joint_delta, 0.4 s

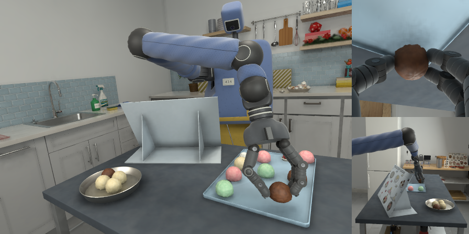R joints 105 17 -109 91 -60 -3 69, 901 70 64, 33 17 -93, -12 98 13, 42, tips 0 -33 176, 15 32 178, -15 32 178. Torso joints 627. Camera 1425 -33 371, -94 -26 -20, -25 96 -9

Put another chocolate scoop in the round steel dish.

R539559502563431485660485t500508498i500494499m500495499 T499
